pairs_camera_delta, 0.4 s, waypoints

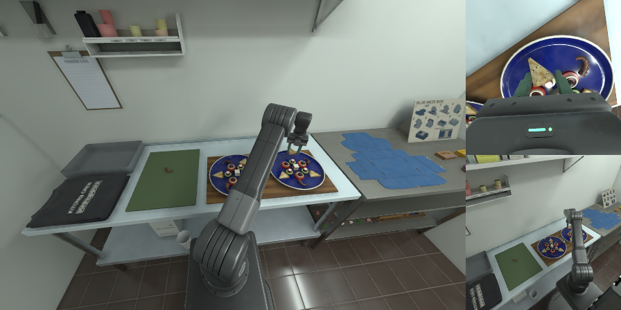R 380 -23 978, 0 74 67, 95 21 -24, 47. Base. Head -7 42. Camera 718, 0 -74 -67

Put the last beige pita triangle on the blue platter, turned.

position x=-2 y=+0 z=+0 grip=-2 | base forward=+0 left=+0 turn_left=+0.0 | head pan=+0.1 tilt=+0.0
